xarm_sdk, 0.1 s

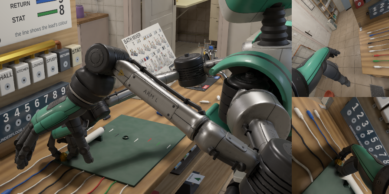R 607 152 26, 16 -13 -98, 93 36 10, 20, tips 16 30 123, 23 65 124, 6 66 124, -10 40 63, -21 39 57. L 312 494 273, 1 0 -100, -88 -47 -1, 96, tips 15 12 123, 21 -106 124, 4 -106 125, -13 -107 122, -28 -104 102. Base. Camera -150 980 648, 45 -81 -36, -88 -48 0
right.set_servo_cartesian([607.3, 151.8, 25.8, 173.9, 10.3, 110.3])
right.set_gripper_position(177)
right.move_thumb(15.8, 30.4, 123.5)
right.move_index(23.2, 64.8, 124.5)
right.move_middle(6.3, 66.0, 124.5)
right.move_ring(-9.8, 40.1, 62.8)
right.move_little(-20.9, 39.2, 56.9)
left.set_servo_cartesian([312.0, 493.8, 273.3, -179.6, -0.3, -61.7])
left.set_gripper_position(850)
left.move_thumb(15.0, 12.0, 123.1)
left.move_index(21.1, -105.7, 124.2)
left.move_middle(4.0, -106.2, 125.3)
left.move_ring(-12.5, -106.9, 121.5)
left.move_little(-28.1, -104.4, 102.2)
base.move(0.0, 0.0, 0.0)

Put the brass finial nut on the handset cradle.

right.set_servo_cartesian([606.8, 151.1, 27.4, 173.9, 10.3, 110.3])
right.set_gripper_position(46)
right.move_thumb(16.0, 38.0, 121.5)
right.move_index(22.5, 61.4, 123.5)
right.move_middle(6.3, 62.9, 123.5)
right.move_ring(-9.9, 40.2, 60.5)
right.move_little(-20.0, 39.2, 54.6)
left.set_servo_cartesian([311.8, 493.6, 273.4, -179.5, -0.3, -61.7])
base.move(0.0, 0.1, 0.0)
